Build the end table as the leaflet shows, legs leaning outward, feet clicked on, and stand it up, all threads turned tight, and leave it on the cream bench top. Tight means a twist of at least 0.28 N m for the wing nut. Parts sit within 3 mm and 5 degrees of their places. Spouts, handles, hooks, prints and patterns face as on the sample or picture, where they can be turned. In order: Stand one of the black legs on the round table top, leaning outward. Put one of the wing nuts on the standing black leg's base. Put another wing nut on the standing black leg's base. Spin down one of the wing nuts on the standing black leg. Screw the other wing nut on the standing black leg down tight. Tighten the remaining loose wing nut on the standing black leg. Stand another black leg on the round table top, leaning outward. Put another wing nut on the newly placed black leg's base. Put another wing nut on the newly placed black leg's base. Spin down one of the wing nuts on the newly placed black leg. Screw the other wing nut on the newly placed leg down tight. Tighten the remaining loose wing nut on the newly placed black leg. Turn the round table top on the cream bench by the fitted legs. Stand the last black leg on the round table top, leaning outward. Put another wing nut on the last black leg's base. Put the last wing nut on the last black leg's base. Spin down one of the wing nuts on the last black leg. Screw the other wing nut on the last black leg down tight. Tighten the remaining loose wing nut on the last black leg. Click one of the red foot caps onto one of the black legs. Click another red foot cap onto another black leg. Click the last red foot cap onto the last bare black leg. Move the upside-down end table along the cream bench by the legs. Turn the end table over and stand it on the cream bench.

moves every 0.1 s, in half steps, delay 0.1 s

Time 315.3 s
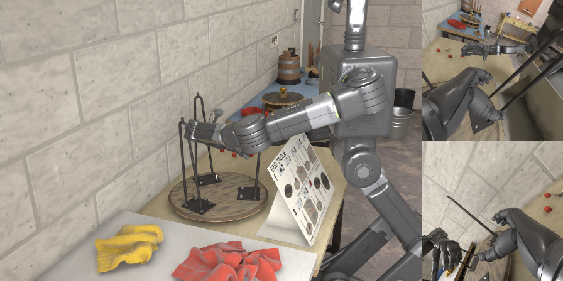C522 R537666666433496426426495567087t515496624i521598625m504598625r487598621l472599605e654648654 L527657611578557475474493404081t515505624i520400625m504417623r487409621l472405607e526612541

Lt501507499i496494499m502540459r502550458l507556480
Lt500505499m501521462r502533454l506544455
Lr501511467l502519457
Lt500501500r501502486l500500476
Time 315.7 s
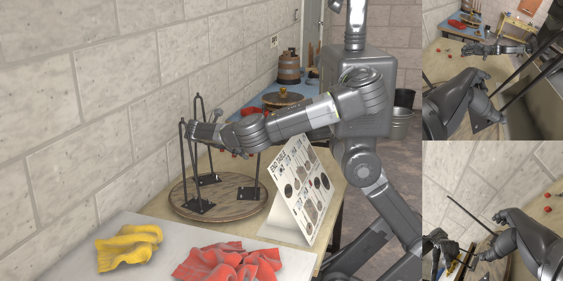C522 R537666666433496426426495567087t515496624i521598625m504598625r487598621l472599605e654648654 L527657611578557475474493404071t515512623i516396624m506457577r490460572l479463568e526612541

Ll500499495
Lr500500498l501500498
L499486498t500489501i499505501l500500498
L499460498t500488501i499511501e491478490
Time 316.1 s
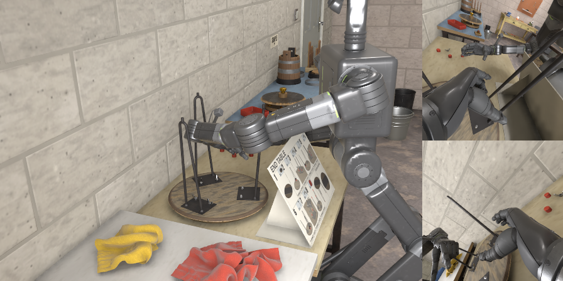C522 R537666666433496426426495567087t515496624i521598625m504598625r487598621l472599605e654648654 L527655611578557475474493404062t515506624i515401626m506457575r490460566l479461560e525612541

L497430497t500489501i500512501e485462481
L496406495t500489500i500508499e481452476
L495390491502502501500t500487500i500508499e482446472
L492378486504502505500t500488500i500510500e483440469
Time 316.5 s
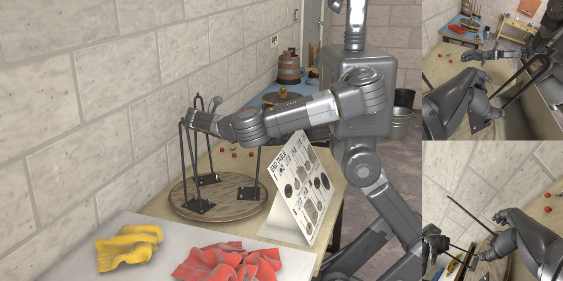C522 R537666666433496426426495567087t515496624i521598625m504598625r487598621l472599605e654648654 L526637610577559475473494404040t515491624i515414625m506457575r490460566l478461560e522603536

L483388469507502511500t500489500i500512500e486438458
L471404446509504518500t500490500i500512500
L457444425513506525500t500491500i500512500
L448490409517506531500t500491500i500513500
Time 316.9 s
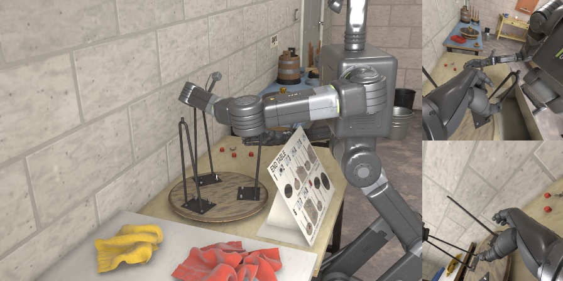C522 R537666666433496426426495567087t515496624i521598625m504598625r487598621l472599605e653648654 L520623600567570477471496404020t515479624i515429626m506457575r490460566l478461560e520592526

L443526399520508534500t500491500i500506500
L443540397520508536500t500492500i500506500e514500415
L441544398521508538500t501491498i502512497m500499499r500499499l501500499
L441544398521508538500t500499500i500503500m500499500r500499500l501500500
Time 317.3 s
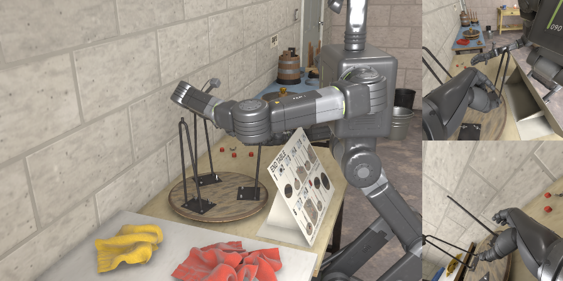C522 R537666666433496426426495567087t515496624i521598625m504598625r487598621l472599605e653648654 L508631581548587485467502406004t516468624i516441624m506456574r490460566l479461559e523592510

L443544399518508536500t500496499i500505499
L443542397518508536500t501486495i502513495m500500497r500500498l500499498
L445550399518508536500t499501500i499497500m501500500r500501500l500499500e534514428
L447558405518508535500t499505502m500500501r500500501l500500501e534516437
